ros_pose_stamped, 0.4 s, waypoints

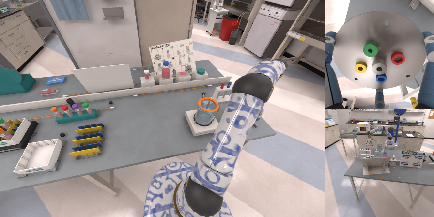R 405 -449 147, 0 0 -100, 100 -1 0, 142, tips 0 -86 144, 73 42 144, -73 42 144. Base. Head -12 48. Camera 17 134 690, 66 -14 -74, -21 -98 0
pose: {position: {x: 0.4055, y: -0.4493, z: 0.1467}, orientation: {x: -0.711, y: -0.703, z: 0.000, w: 0.002}}
gripper: {position: 0.1421}
thumb: {thumb_x: 0.0000, thumb_y: -0.0855, thumb_z: 0.1438}
index: {index_x: 0.0734, index_y: 0.0416, index_z: 0.1441}
middle: {middle_x: -0.0733, middle_y: 0.0416, middle_z: 0.1441}
base: {forward: 0.0000, left: 0.0000, turn_left: 0.000}
head: {pan: -0.209, tilt: 0.837}

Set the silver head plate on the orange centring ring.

pose: {position: {x: 0.4154, y: -0.3941, z: 0.2246}, orientation: {x: -0.711, y: -0.703, z: -0.001, w: 0.005}}
gripper: {position: 0.1384}
thumb: {thumb_x: 0.0000, thumb_y: -0.0600, thumb_z: 0.1505}
index: {index_x: 0.0373, index_y: 0.0226, index_z: 0.1512}
middle: {middle_x: -0.0374, middle_y: 0.0220, middle_z: 0.1513}
base: {forward: -0.0002, left: 0.0002, turn_left: 0.000}
